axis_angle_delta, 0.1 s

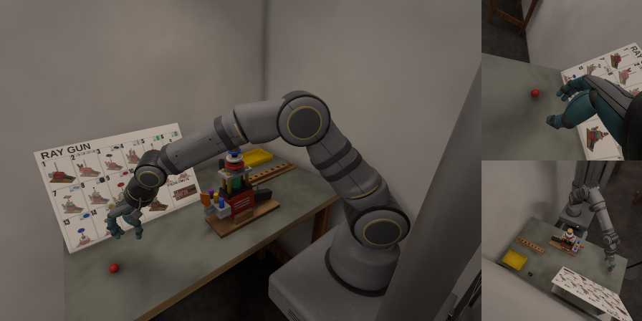R 436 421 97, -1 0 -100, 75 66 -1, 41, tips 12 13 104, 20 66 106, 5 66 106. Base. Camera -79 437 507, 73 -52 -45, -59 -80 -3

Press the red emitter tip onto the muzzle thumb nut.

position: 0.4 5.2 -4.1; rotation: 0.11 -0.28 0.95 2.6; gripper: 4.1; thumb: 0.0 0.0 0.0; index: 0.0 0.0 0.0; middle: 0.0 0.0 0.0
base: 0.0 0.0 0.0
